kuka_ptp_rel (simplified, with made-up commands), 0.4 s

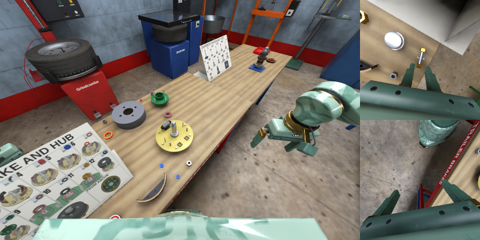R joints 105 78 -108 132 -124 99 -150, 337 -330 191, 0 0 -100, 13 99 0, 110. L joints 85 92 -109 77 -99 84 -164, 281 621 79, -12 -17 -98, -87 50 2, 28. Torso joints 372. Base. Head 0 50. Camera 131 0 584, 64 0 -77, 0 -100 0

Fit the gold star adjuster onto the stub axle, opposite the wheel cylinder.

R: PTP_REL {A1 0.00, A2 -0.07, A3 0.01, A4 0.00, A5 0.00, A6 0.02, A7 0.06}
L: PTP_REL {A1 -0.76, A2 -0.65, A3 -0.72, A4 -0.89, A5 1.55, A6 -1.81, A7 -0.49}
